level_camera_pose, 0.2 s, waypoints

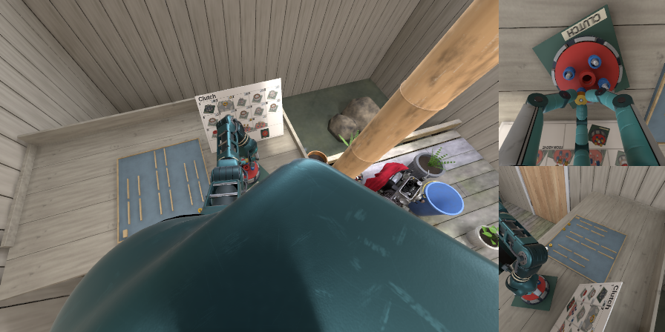R -14 790 438, 0 100 1, -97 0 24, 16, tips 0 -18 151, 13 8 151, -14 8 151. Base. Head -53 63. Camera 885, 0 89 46, 100 0 0
R496698360500600501403500524016t500500500i500500500m500500500 B500500500 E500500

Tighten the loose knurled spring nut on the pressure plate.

R497697360500600500411500545002t500506497i493496496m509494495 E501500
